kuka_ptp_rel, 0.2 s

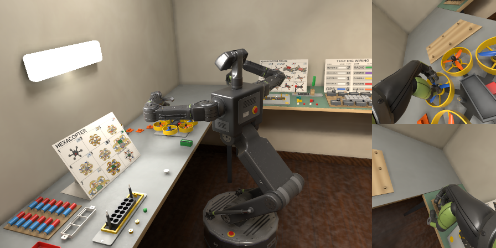R joints 92 86 -63 124 75 -92 54, 399 -394 1009, 1 0 -100, 94 -34 1, 11, tips 17 29 106, 18 65 108, 6 44 74, -10 40 66, -21 39 59. L joints 89 44 -88 89 100 -52 -17, 554 123 886, 3 -5 -100, -53 85 -6, 16, tips 15 -32 124, 24 -62 125, 6 -62 125, -10 -40 66, -22 -39 59. Torso joints 315. Base. Camera -920 1186 1590, 71 -59 -39, -66 -74 -8

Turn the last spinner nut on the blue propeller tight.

R: PTP_REL {A1 -0.02, A2 -0.07, A3 -0.02, A4 -0.06, A5 -0.04, A6 0.00, A7 0.00}
R: GRIP(10.5)
L: PTP_REL {A1 -0.20, A2 -1.23, A3 0.37, A4 -2.13, A5 0.48, A6 -0.39, A7 -1.08}
L: GRIP(15.7)
